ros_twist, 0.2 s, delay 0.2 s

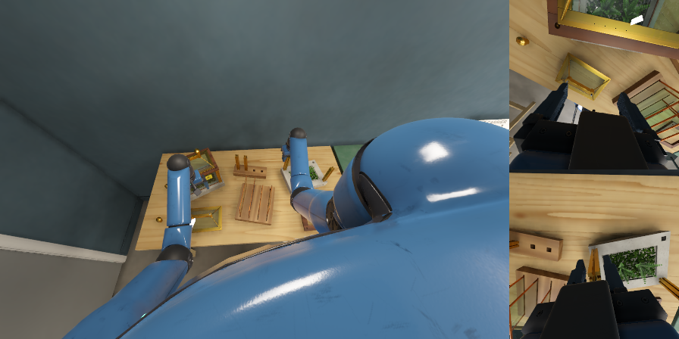R 525 -472 156, 15 -4 -99, -21 -98 0, 35. L 532 49 218, 0 0 -100, 0 -100 0, 94. Base. Camera 92 -33 957, 48 -25 -84, -46 -89 0

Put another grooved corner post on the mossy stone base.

right_twist: {linear: {x: 0.027, y: 0.051, z: 0.135}, angular: {x: -0.01, y: -0.02, z: -0.13}}
right_gripper: {position: 0.035}
left_twist: {linear: {x: 0.000, y: 0.000, z: 0.000}, angular: {x: 0.00, y: 0.00, z: 0.00}}
left_gripper: {position: 0.094}
cmd_vel: {linear: {x: 0.000, y: 0.000}, angular: {z: 0.00}}
